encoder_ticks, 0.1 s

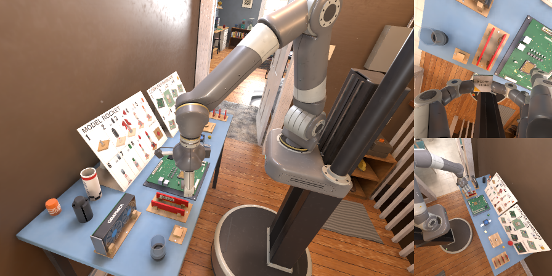R joints -47 21 -8 116 -9 51 91, 422 304 156, 0 0 -100, 38 -92 0, 32, tips 0 -29 158, 30 106 171, 0 26 160, -30 98 175. Torso joints 735. Base. Camera 283 764 672, 16 -82 -55, -96 -26 11
1516,2282,1959,3365,1941,2631,3078,32,0,-29,158,30,106,171,0,26,160,-30,98,175,735,0,0,2048

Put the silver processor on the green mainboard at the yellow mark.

1511,2257,1910,3403,1958,2622,3215,17,0,-25,156,30,103,172,0,19,157,-30,98,175,735,0,0,2048
